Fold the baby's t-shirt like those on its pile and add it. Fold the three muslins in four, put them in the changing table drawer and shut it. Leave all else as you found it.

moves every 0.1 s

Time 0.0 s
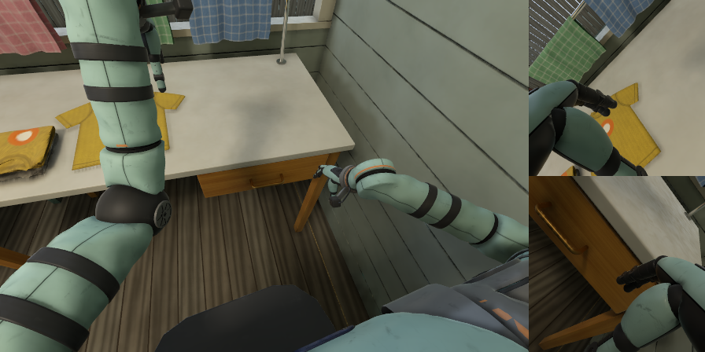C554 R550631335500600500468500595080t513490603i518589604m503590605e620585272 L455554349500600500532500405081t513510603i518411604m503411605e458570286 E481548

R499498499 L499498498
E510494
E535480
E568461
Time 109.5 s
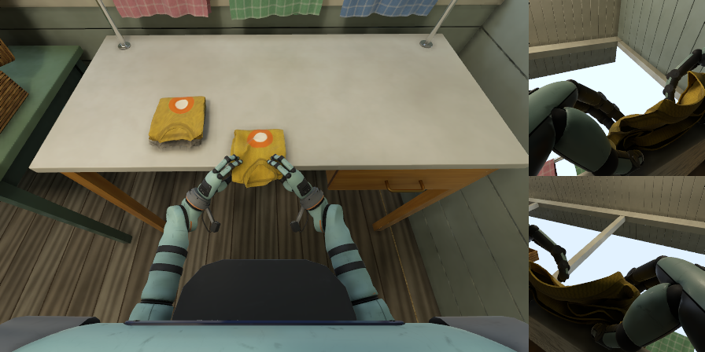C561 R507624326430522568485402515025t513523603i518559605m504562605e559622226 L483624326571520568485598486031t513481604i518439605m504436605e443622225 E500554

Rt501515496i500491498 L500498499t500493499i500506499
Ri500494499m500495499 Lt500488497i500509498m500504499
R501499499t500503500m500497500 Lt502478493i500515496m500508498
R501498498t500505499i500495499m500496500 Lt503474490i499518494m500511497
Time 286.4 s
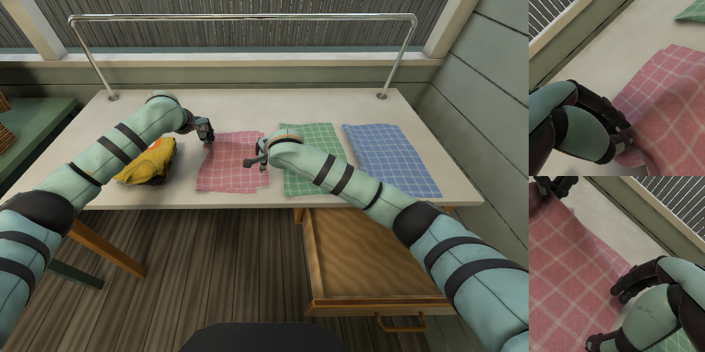C550 R499618363481597514488484598048t512509604i518569605m503570605e572588296 L459611379517599498488500401000t514463602i519452605m503455603e408577294 E500543

R505522487
R502518493501499500500
R501513498e501502498
R501507499500500500500
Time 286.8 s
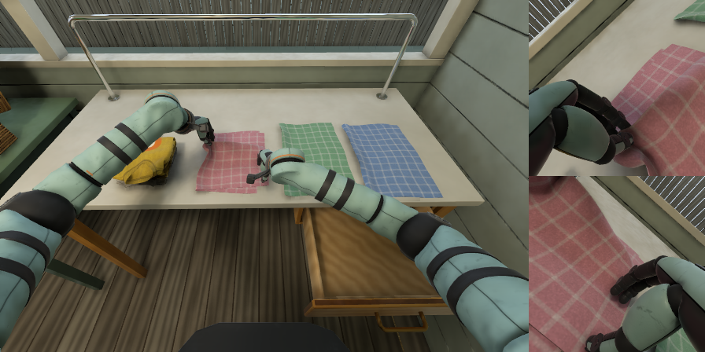C550 R499625361480597515487482598048t512509604i518569605m503570605e575593292 L459611379517599498488500401000t514463602i519452605m503455603e409577294 E500543

hold
hold
hold
hold
R500501497
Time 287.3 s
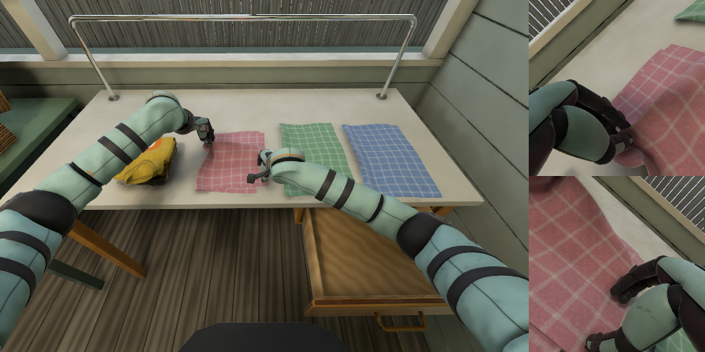C550 R500625361481597514487483598047t513509604i518569605m503570605e575592293 L459611379517599498488500401000t514463602i519452605m503455603e409577294 E500543

R500501495
R500501493
R501501491t500496500
R501501489t500494500
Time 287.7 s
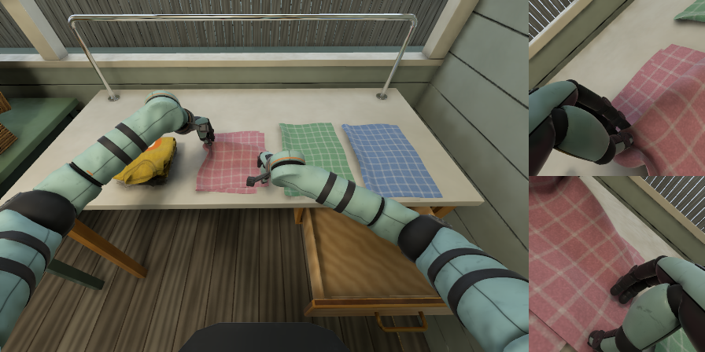C550 R500625358480597515487483598044t513513604i518569605m503570605e576594291 L459611379517599498488500401000t514463602i519452605m503455603e409577294 E500543

R500501489t500493500
R500501491t500492501
R501501494
R501501496t499492500
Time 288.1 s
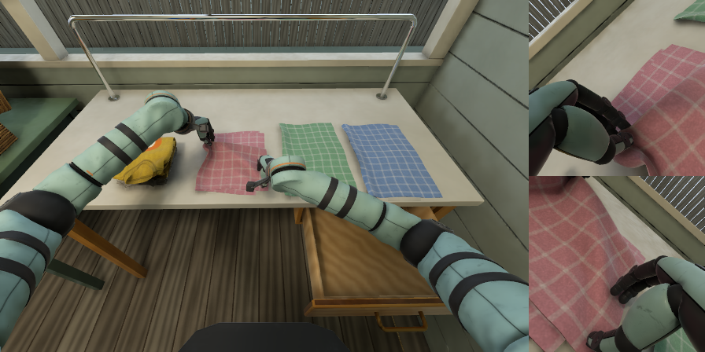C550 R500625356480597515487482598045t513512604i518569605m503570605e577595290 L459611379517599498488500401000t514463602i519452605m503455603e409577294 E500543

Rt499492500
Rt499492500
Rt499492500
Rt498492500
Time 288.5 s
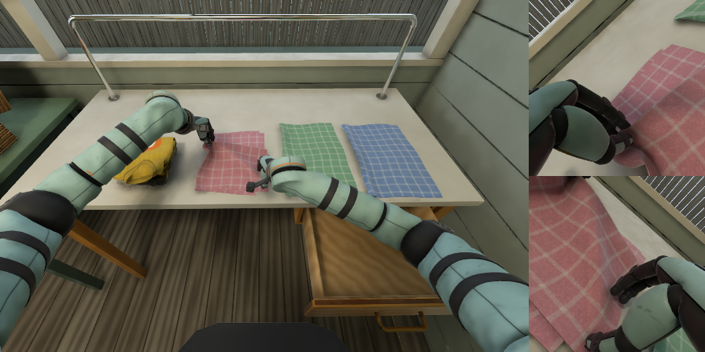C550 R500625355480597515487483598047t513510605i518569605m503570605e577595290 L459611379517599498488500401000t514463602i519452605m503455603e409577294 E500543

R501501497t498492500 L500500497
R501502494 L501503496
R501502493 L501504496
R501502493 L501504495
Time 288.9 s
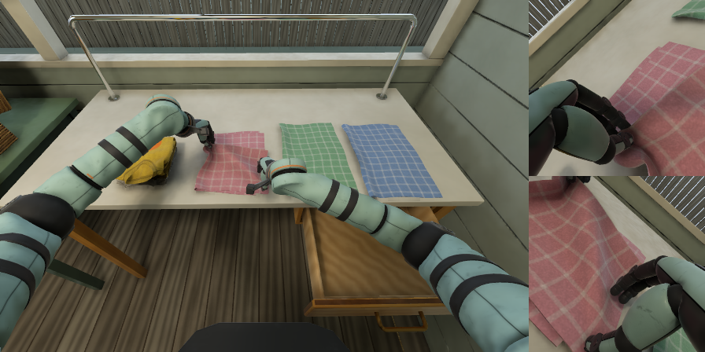C550 R500625353480597515487483598048t513508605i518569605m503570605e577596289 L459613378517599498488500401000t514463602i519452605m503455603e408578294 E500543

R501502493 L501503495
R501502493 L501503496
L500502497
hold
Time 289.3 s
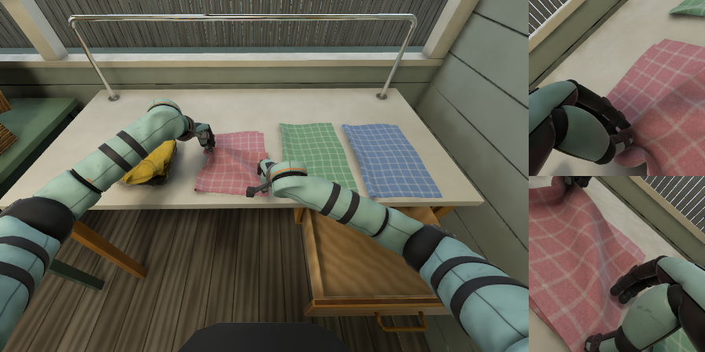C550 R500625351480597515487483598049t513508605i518569605m503570605e578597288 L459615376517599498488500401000t514463602i519452605m503455603e408580293 E500543

hold
L501498499
R500501498
R500497499t498494499
R499492500
R496490501t499498499
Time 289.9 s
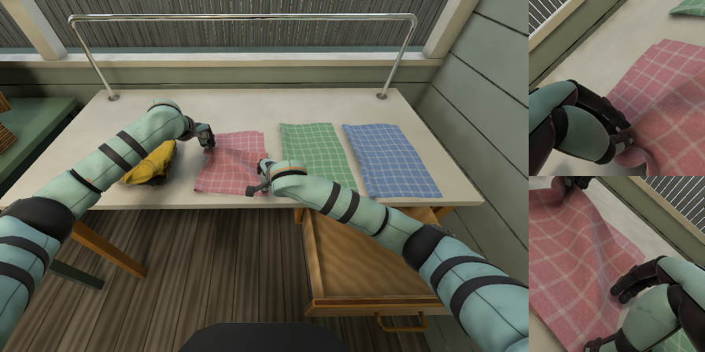C550 R500624351481597514487483598053t512504604i518569605m503570605e577597288 L459615376517599498488500401000t514463602i519452605m503455603e407580292 E500543

R493491501t501504500
R486494503t501505500e487494508
R480497504e481494509
R483499503t501503500
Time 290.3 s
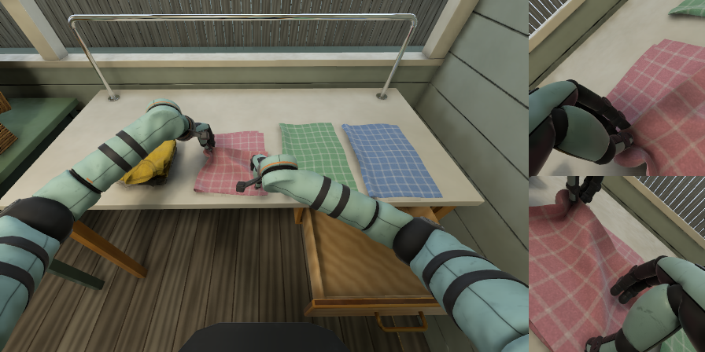C550 R495622353481597515487483598050t512507604i518569605m503570605e572595291 L459615376517599498488500401000t514463602i519452605m503455603e407580292 E500543

R490503501
R495506500
R499508500
R501505499
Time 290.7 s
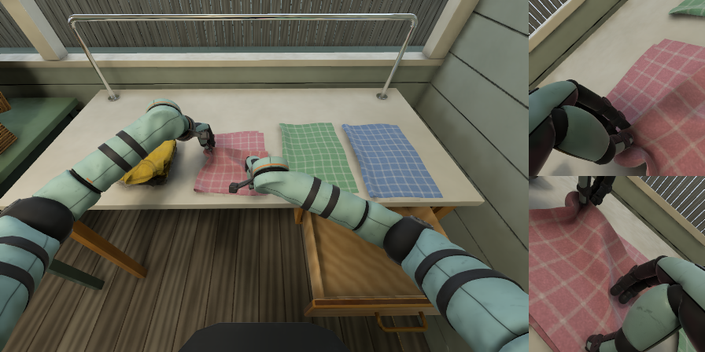C550 R490625354481597515487482598048t513509604i518569605m503570605e569595291 L459615376517599498488500401000t514463602i519452605m503455603e407580292 E500543

hold
Rt500500501
hold
Rt500499501
R501501498 L500500498
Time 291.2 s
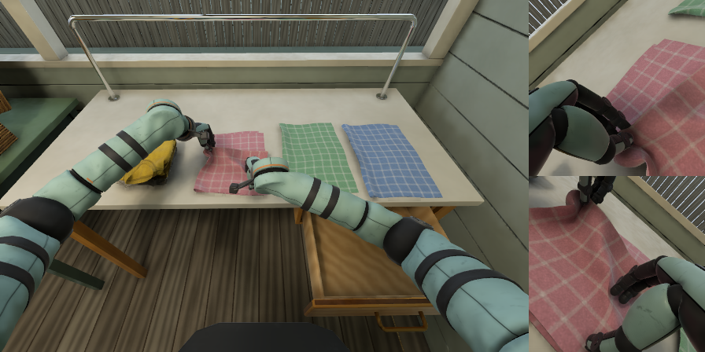C550 R490625354480597515487483598047t513510605i518569605m503570605e569595291 L459615376517599498488500401000t514463602i519452605m503455603e407580293 E500543

R501501495 L500502497
R501501492t500498500 L501503495
R500501491 L501503494
R501501489t500495500 L501504493
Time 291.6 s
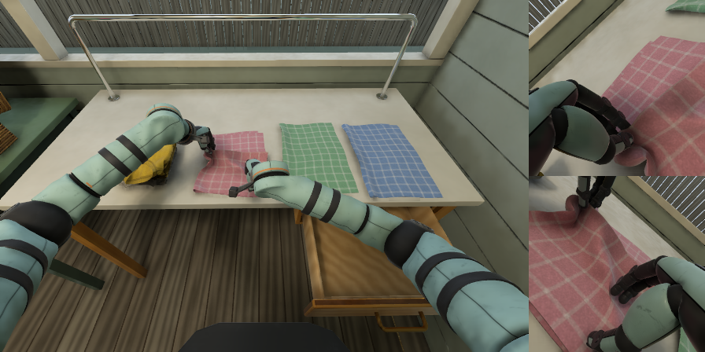C550 R490625351481597515487483598044t513512605i518569605m503570605e569597290 L459617374517599498488500401000t514463602i519452605m503455603e407581291 E500543

R501501488 L501505492
R501501489t499493500 L501506492
R501501490t499493500 L500505494
R501501491t499493500 L500503495
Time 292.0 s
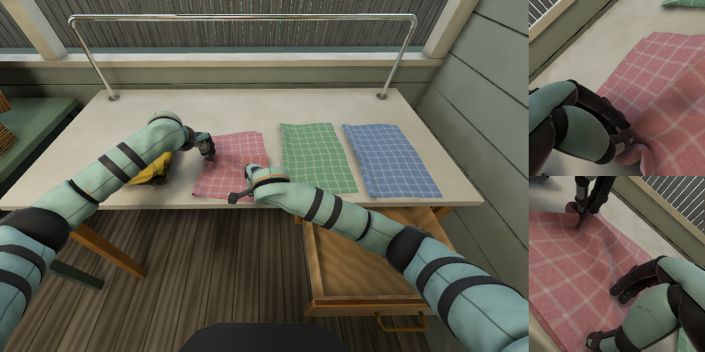C550 R490625347480597515487482598046t513511605i518569605m503570605e570599288 L459620372517599498488500401000t514463602i519452605m503455603e405583289 E500543

R501501493t499493500 L501502496
Rt499492499 L501501497
R501501498
Rt499493500
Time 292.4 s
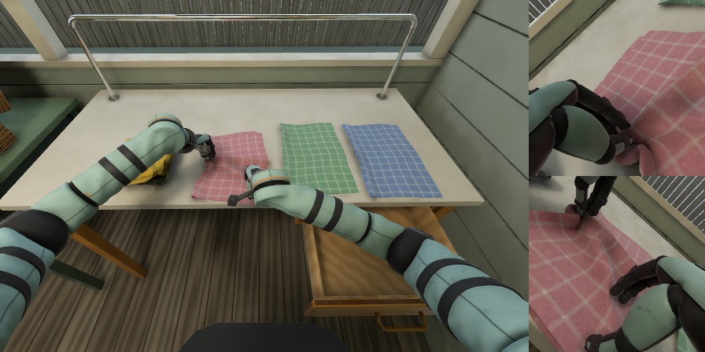C550 R490625346480597515487483598049t513508604i518569605m503570605e570599288 L459621371517599498488500401000t514463602i519452605m503455603e405583289 E500543

hold
R501500498t499496500
R501495499t499499500
R501488501t499501500i500499500m500499500e500494506
R500483505t500508500i500496500m500498500e499490508
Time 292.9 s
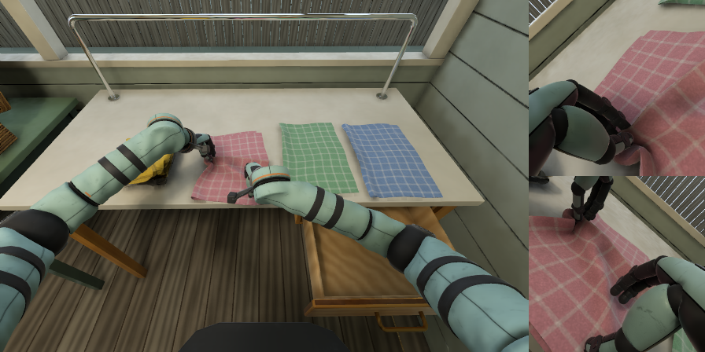C550 R490622346481597515487483598049t512507604i518569605m503569605e570598289 L459621371517599498488500401000t514463602i519452605m503455603e405583289 E500543

R500481509t501514500i500492500m500496500e497489509
R499483514498500500500t500502500i500499500m500498500
R499487521497500500500t500503500i500498500m500498500
R498490527495500499500t500497500i500502500
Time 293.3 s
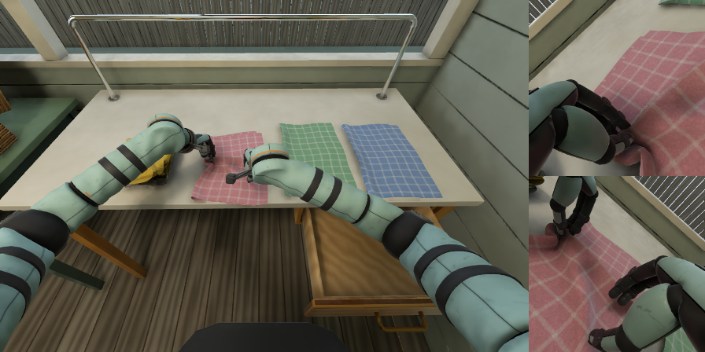C550 R490616354481598511487486598038t513515604i518565605m503566605e568593293 L459621371517599498488500401000t514463602i519452605m503455603e405583289 E500543

R498492530494500499500t500501500i500499500m500498500
R499496531494500499500t500502500i500498500m500499500
R500500530494500500500t500507499i500495500m500498500
R500506525495500500500t500501500i500499500m500499500
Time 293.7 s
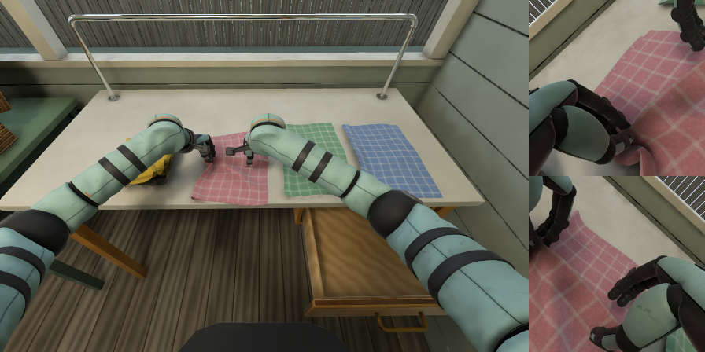C550 R489616368482598501487497599032t513518604i518562605m503565605e561584299 L459621371517599498488500401000t514463602i519452605m503455603e405583288 E500543

R500511520496500500500t500499500m500498500
R500517511498500500500
R501520503
R502518499
